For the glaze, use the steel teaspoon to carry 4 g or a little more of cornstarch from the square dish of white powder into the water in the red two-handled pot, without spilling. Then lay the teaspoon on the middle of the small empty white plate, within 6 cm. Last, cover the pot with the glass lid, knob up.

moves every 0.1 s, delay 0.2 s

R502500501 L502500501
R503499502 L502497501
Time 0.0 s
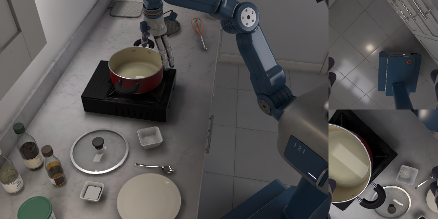C544 R493658479504600503557500418126t500425646i512574647m488574647e567632497 L570681312500600500444500583126t500575645i512426647m488426647e641626360

R502500501500500499500e482500484 L502493501e481506487
Re482494486 L502489502e481501488
R502500501500500499500e483491488 L502486502e481497487
R502500502500501499500e483492488 L502486502e481498487
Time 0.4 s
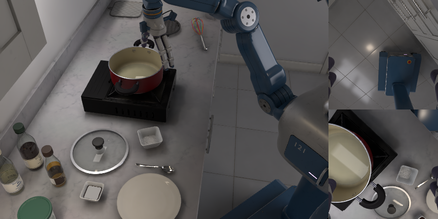C544 R493658479505600503557500418126t500425646i512574647m488574647e566630497 L570679312500600500444500583126t500575645i512426647m488426647e641623360

Re484493487 L502489501e480501486
L502494501e480505487
R505495502499500501500
hold
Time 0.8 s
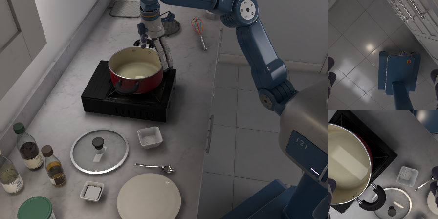C544 R492659479507600504557500418126t500425646i512574647m488574647e566627499 L570675312500600500444500583126t500575645i512426647m488426647e641619360

R505493503
hold
Rt500502500i500498500m500498500
R504496501499502501500t500512500i500488500m500488500
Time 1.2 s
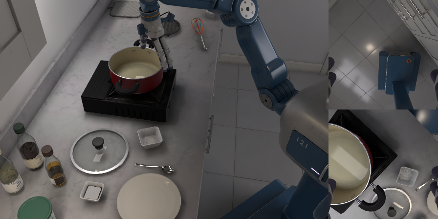C544 R492659479507600504557499418126t500425646i512574647m488574647e566627499 L570674312500600500444500583126t500575645i512426647m488426647e641619360

R503497498499506501500
R501500494499512501500t500510499i500490499m500490499
R498504489500518500500t500507499i500490499m500490499
R494509484500523498500t500506500i500489500m500489500
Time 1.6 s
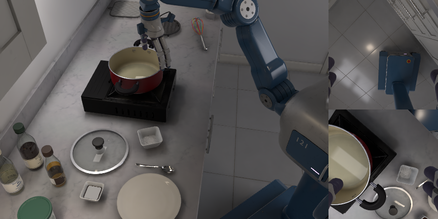C544 R492658478507600503552499415109t500436646i512562647m488562647e566627499 L570674312500600500444500583126t500575645i512426647m488426647e641619360

R491512480500528496500t500506500i500488500m500488500
R489512479500530495500t500506500i500488500m500488500
R490511479499531495500t500507500i500488500m500488500
R491511480498531496500t500508500i500488500m500488500
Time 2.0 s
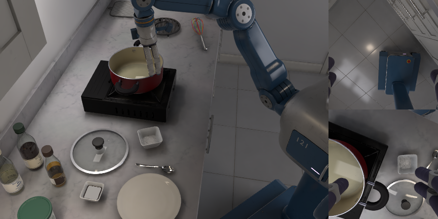C544 R488662469512599500514498401085t500445646i512547647m488547647e560628491 L570674312500600500444500583126t500575645i512426647m488426647e641619360

R492511480498530496500t500509500i500488500m500488500
R492510480498530496500t500509500i500488500m500488500
R491510480497531496500t500509500i500488500m500488500
R491511480497531496500t500509500i500488500m500488500
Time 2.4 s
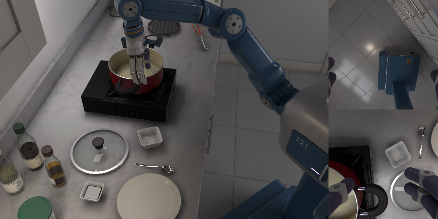C544 R483666460516598492470497405061t500455646i512533647m488533647e553632484 L570674312500600500444500583126t500575645i512426647m488426647e641619360

R492511480496531496500t500512500i500488500m500488500
R493511480496531497500t500512500i500490500m500490500
R493510481496531498500t500512500i500495500m500495500
R493510481496531498500t500512500i500496500m500496500
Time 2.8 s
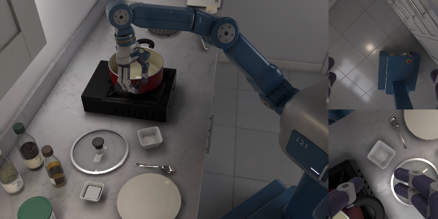C544 R477670451515597480432496427035t500468646i512520647m488520647e548635480 L570674312500600500444500583126t500575645i512426647m488426647e641619360

R494510482496531498500t500509500i500499500m500499500
R497509484497531498500t500506498i500493498m500493498
R500507487498531498500t500505500i500499500m500499500
R503506490500531498500t500507497i500495498m500495498
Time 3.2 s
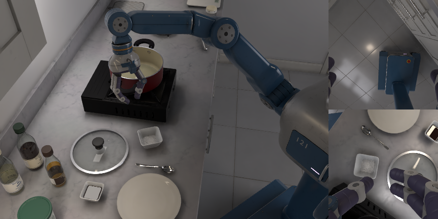C544 R473674443509595471409496458020t500479646i512517647m488517647e549635480 L570674312500600500444500583126t500575645i512426647m488426647e641619360

R506506492502532497500t500499501i500502501m500502501
R508506493503531496500t500500501
R508506494502531496500
R507506494502531496500
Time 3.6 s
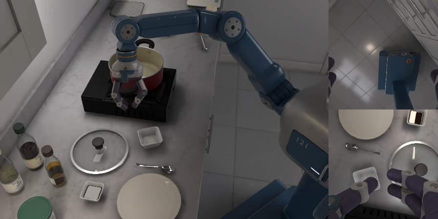C544 R473677437499596471400500506015t500482645i512514646m488514646e554630483 L570674312500600500444500583126t500575645i512426647m488426647e641619360

R508507494501531495500
R509509493501531495500
R510513492502531496500
R511518491503530496500
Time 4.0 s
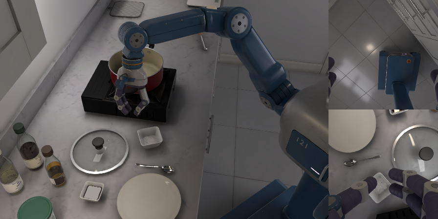C544 R476680434493597476413506549015t500483646i512515647m488515647e558627483 L570674312500600500444500583126t500575645i512426647m488426647e641619360

R513524489503531496500
R514528488503531497500
R515529487504531497500
R515530487503531496500
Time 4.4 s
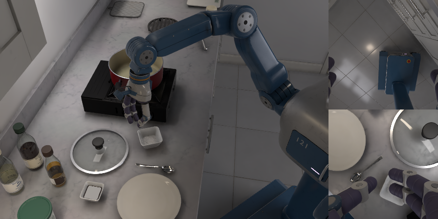C544 R480690429489598484442507581015t500483646i512515647m488515647e561624479 L570674312500600500444500583126t500575645i512426647m488426647e641619360

R516531487503531495500
R515531487503530495500
R514530487502530495500
R513527489501528495500
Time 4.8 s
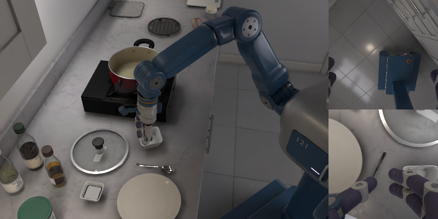C544 R485703423490599494483504598015t500483646i512515647m488515647e562624471 L570674312500600500444500583126t500575645i512426647m488426647e641619360

R512524491501524496500
R509518493501519497500
R507512496500513497500
R504505499500507499500
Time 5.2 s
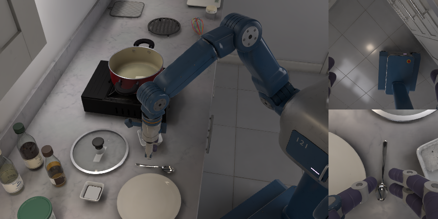C544 R490714418495600499518502598015t500483646i512515647m488515647e560625463 L570674312500600500444500583126t500575645i512426647m488426647e641619360

hold
hold
hold
hold
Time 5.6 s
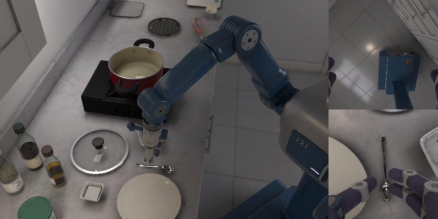C544 R491716418496600499524502597015t500483646i512515647m488515647e560626462 L570674312500600500444500583126t500575645i512426647m488426647e641619360

hold
R503498502
R503497503
hold
